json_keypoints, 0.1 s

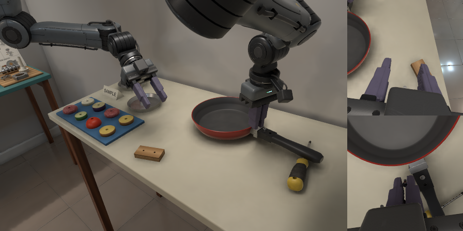R 465 -283 79, -1 10 -99, 99 -16 -2, 8. L 281 -72 143, 0 -77 -64, -100 -1 0, 45. Base. Camera -15 -672 475, 43 74 -51, 82 -56 -12
{"right": {"points": [465.8, -295.2, 198.8, 450.9, -280.7, 79.8, 478.7, -285.1, 79.1]}, "left": {"points": [280.4, 20.0, 219.7, 248.3, -72.2, 142.7, 313.5, -71.9, 142.7]}, "base": [0.0, 0.0, 0.000]}

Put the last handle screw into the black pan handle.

{"right": {"points": [487.7, -304.3, 193.6, 474.7, -301.7, 73.6, 500.4, -301.2, 73.6]}, "left": {"points": [280.2, 20.0, 219.6, 247.9, -72.2, 142.7, 313.2, -71.9, 142.6]}, "base": [-0.2, 0.1, 0.000]}
